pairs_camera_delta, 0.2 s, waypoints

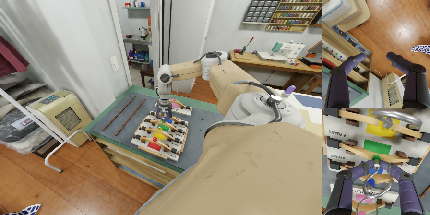R 18 73 702, 0 73 68, -98 -13 13, 6, tips 0 -11 145, 0 12 146. L -435 328 265, 0 73 68, -91 29 -31, 41, tips 0 29 146, 0 -29 146. Base. Head -48 43. Camera 649, 0 -73 -68

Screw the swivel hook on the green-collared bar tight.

R: position x=+1 y=+1 z=+0 rotation rx=-0.1 ry=+20.8 rz=+19.4 grip=-6 thumb thumb_x=+0 thumb_y=+29 thumb_z=-20 index index_x=+0 index_y=-44 index_z=-33 | L: position x=+0 y=+0 z=+0 index index_x=+0 index_y=-1 index_z=+0
